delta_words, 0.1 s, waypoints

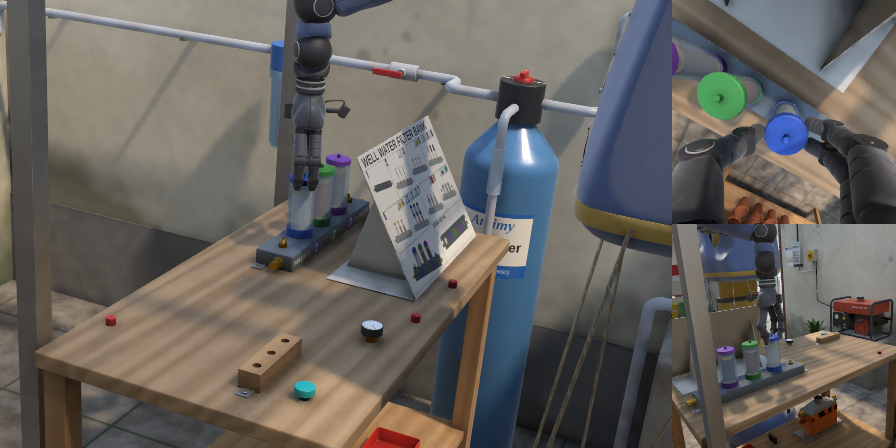R -15 628 1965, 1 100 0, 8 0 -100, 48, tips 0 -35 176, 15 36 178, -15 37 178. Base. Camera 798, 3 35 94, 100 -8 0

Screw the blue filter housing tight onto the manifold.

R left 1 down 1 cw 25 close 15t500518495i500486497m500486497 B500500500
